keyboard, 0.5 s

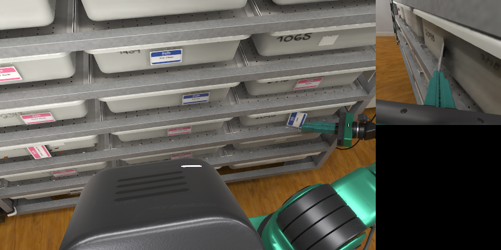R 485 1037 739, -89 34 32, 34 1 94, 1. Camera 1054, 2 81 58, 100 -3 0

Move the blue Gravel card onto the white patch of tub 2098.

> a4 f5 w22 x1
